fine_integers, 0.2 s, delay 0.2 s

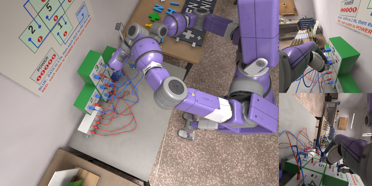R 575 59 298, 70 49 -52, -56 83 2, 3, tips 16 34 124, 17 59 126, 7 45 63, -10 43 55. L 667 150 382, 51 4 -86, 1 -100 -4, 4, tips 17 -33 124, 16 -58 126, 7 -45 63, -10 -43 56. Base. Camera 376 478 1094, 13 -33 -93, -93 -36 -1
57540,5862,29813,-6187,20479,3727,316,1592,3373,12440,1659,5870,12608,678,4507,6281,-994,4334,5529,66696,15048,38159,-29891,91,-8246,352,1695,-3276,12416,1576,-5796,12555,672,-4461,6273,-988,-4276,5574,0,0,0

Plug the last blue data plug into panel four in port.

57545,5852,29801,-6187,20481,3725,0,1771,4496,12124,1799,4726,12231,675,4513,6280,-992,4291,5572,67161,14994,38216,-30086,150,-8287,39,1710,-4209,12132,1679,-4871,12252,667,-4467,6274,-985,-4265,5587,-1,11,0
